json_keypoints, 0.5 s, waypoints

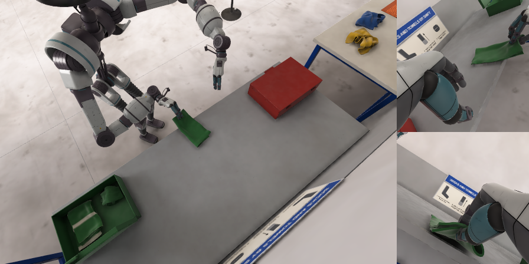R 565 -147 878, 69 -38 -62, 54 -29 79, 0, tips 21 43 155, 29 64 155, 6 63 155. L 752 107 975, 5 -17 -98, -24 96 -17, 48, tips 21 -24 154, 30 -92 155, 6 -93 155. Base. Camera 966 -697 1988, -20 38 -90, 95 32 -7
{"right": {"points": [482.1, -101.7, 952.6, 559.3, -144.4, 870.6, 570.2, -150.2, 886.3], "thumb": [20.7, 43.3, 155.1], "index": [29.0, 63.7, 155.1], "middle": [5.6, 62.8, 155.1]}, "left": {"points": [746.4, 127.3, 1093.0, 743.7, 140.0, 968.8, 760.1, 74.6, 980.7], "thumb": [21.4, -23.7, 153.7], "index": [29.7, -92.3, 154.8], "middle": [6.3, -92.7, 154.7]}, "base": [0.0, 0.0, 0.000]}

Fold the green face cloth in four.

{"right": {"points": [497.4, -109.8, 991.9, 557.0, -142.7, 892.6, 570.6, -150.0, 905.2], "thumb": [22.7, 67.7, 147.6], "index": [28.7, 51.5, 150.6], "middle": [6.3, 56.3, 151.7]}, "left": {"points": [746.4, 127.3, 1093.4, 743.7, 140.1, 969.3, 760.2, 74.5, 981.2], "thumb": [21.4, -23.2, 153.6], "index": [29.8, -93.0, 154.9], "middle": [6.3, -92.8, 154.7]}}
